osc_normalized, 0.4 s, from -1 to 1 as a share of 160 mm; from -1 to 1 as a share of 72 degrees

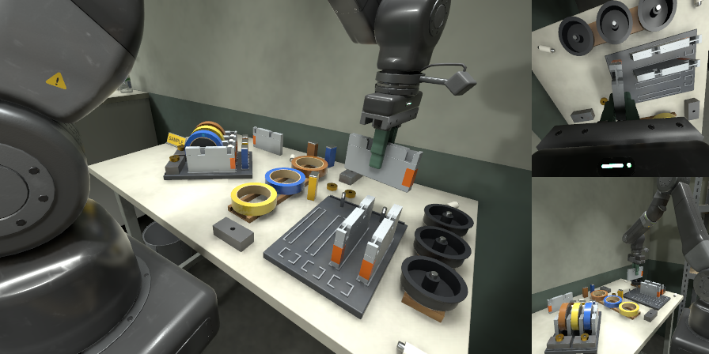R 494 -242 146, 1 0 -100, -95 30 -1, 14. Base. Camera 21 -290 331, 75 47 -46, 54 -84 1

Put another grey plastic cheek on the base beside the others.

[-0.249, 0.118, 0.052, 0.001, 0.006, -0.435, 1.00, 0.000, 0.000, 0.000]
